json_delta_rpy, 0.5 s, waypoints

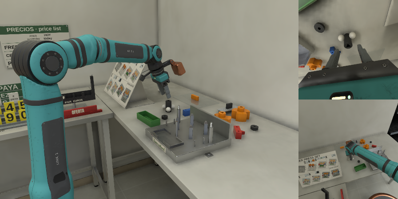R 512 468 100, 32 11 -94, -33 94 0, 56. Camera 341 -632 446, 7 94 -32, 100 -9 -3

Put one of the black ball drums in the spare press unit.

{"arm": {"position": {"x": 2.8, "y": -0.9, "z": -7.8}, "rotation": {"roll": 0.0, "pitch": -0.2, "yaw": 0.3}}}
